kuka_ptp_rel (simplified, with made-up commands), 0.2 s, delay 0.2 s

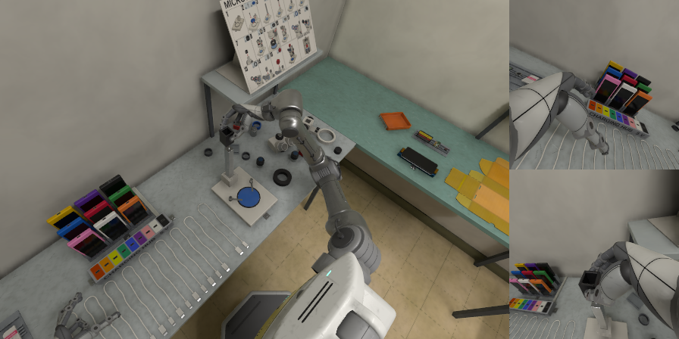R joints 38 49 8 124 71 -90 68, 615 -273 326, 10 70 -70, 99 -11 3, 31, tips 15 27 134, 26 73 135, 7 74 135, -12 47 60. L joints -23 81 -5 136 8 -19 134, 499 334 149, 39 -78 -50, -90 -44 0, 104, tips 9 10 133, 26 -112 135, 7 -113 135, -11 -44 71. Torso joints 683. Base. Camera 168 115 995, 35 -43 -83, -71 -70 7

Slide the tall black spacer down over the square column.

R: PTP_REL {A1 -0.55, A2 -0.12, A3 0.08, A4 0.11, A5 0.16, A6 0.19, A7 -0.51}
R: GRIP(15.7)
